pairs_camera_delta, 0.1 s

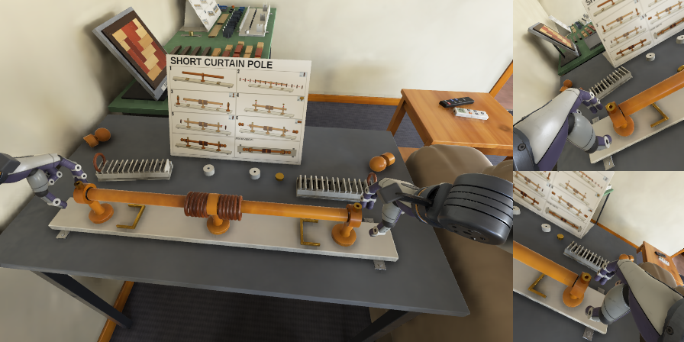R 244 97 534, -19 66 73, 10 -72 68, 52, tips 15 13 124, 24 80 125, 7 81 126, -10 40 66, -22 39 59. L -431 47 581, 19 69 70, -10 72 -69, 52, tips 15 -13 124, 24 -80 125, 7 -80 125, -10 -40 66, -22 -40 59. Base. Camera 560, 0 -69 -72

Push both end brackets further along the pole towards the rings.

R: position x=+5 y=+4 z=+6 rotation rx=+0.5 ry=-4.3 rz=+4.1 grip=-23 thumb thumb_x=+0 thumb_y=+12 thumb_z=+0 index index_x=+0 index_y=-12 index_z=+0 middle middle_x=+0 middle_y=-13 middle_z=+0 ring ring_x=+1 ring_y=-1 ring_z=-1 little little_x=+0 little_y=+0 little_z=+0 | L: position x=-4 y=+5 z=+7 rotation rx=-1.0 ry=+4.3 rz=-4.1 grip=-22 thumb thumb_x=+0 thumb_y=-12 thumb_z=+0 index index_x=-1 index_y=+12 index_z=+0 middle middle_x=+0 middle_y=+12 middle_z=+0 ring ring_x=+0 ring_y=+0 ring_z=-1 little little_x=+0 little_y=+0 little_z=-1 | base forward=+0 left=+0 turn_left=+0.0
